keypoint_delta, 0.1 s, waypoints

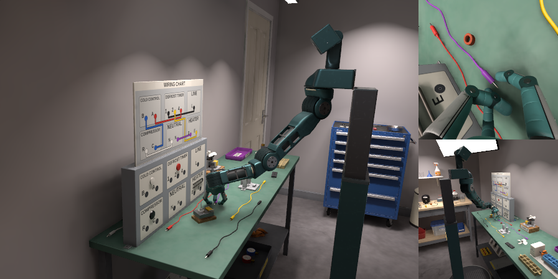R 47 632 1498, 3 87 50, -6 50 -86, 36, tips 0 30 106, 21 12 151, -22 13 153. Base. Camera 1504, 1 21 98, 100 -3 0

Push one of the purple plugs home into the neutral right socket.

R500502500499507490501494514t500500500i498499500m515491500 B500500500
